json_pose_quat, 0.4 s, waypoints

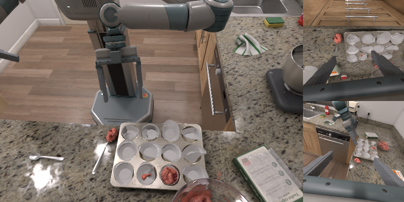R 616 -70 319, -11 89 -44, 99 14 4, 128. L 589 265 187, 53 9 -84, -17 99 0, 110. Camera 984 425 693, -60 -9 -80, -9 99 -5
{"right": {"position": [0.616, -0.070, 0.319], "rotation": [0.388, -0.546, -0.650, -0.360], "gripper": 0.128}, "left": {"position": [0.589, 0.265, 0.187], "rotation": [0.280, -0.081, 0.956, 0.024], "gripper": 0.110}}

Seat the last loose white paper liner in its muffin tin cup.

{"right": {"rotation": [0.387, -0.546, -0.650, -0.361]}, "left": {"position": [0.585, 0.266, 0.195], "rotation": [0.279, -0.081, 0.956, 0.025]}}
